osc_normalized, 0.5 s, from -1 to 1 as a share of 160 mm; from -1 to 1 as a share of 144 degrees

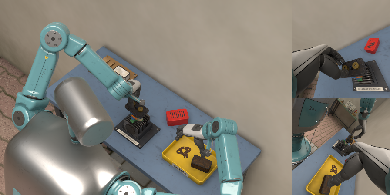R 438 -228 183, 0 1 -100, -1 100 1, 96, tips 15 -11 123, 21 104 124, 4 104 125. L 459 71 176, 1 -1 -100, -91 -41 0, 26, tips 15 -27 124, 21 -68 125, 4 -68 126. Base. Camera -411 -739 1680, 47 41 -78, 66 -75 1

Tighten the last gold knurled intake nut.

[0.000, 0.000, 0.000, 0.000, 0.000, 0.000, -1.00, 0.000, 0.000, 0.000, 0.000, 0.000, 0.000, 0.000, 0.000, 0.000, 0.004, 0.018, -0.049, -0.003, 0.002, 0.436, 0.63, -0.002, -0.028, 0.001, 0.000, 0.025, 0.000, 0.000, 0.037, -0.007, 0.000, 0.000, 0.000]
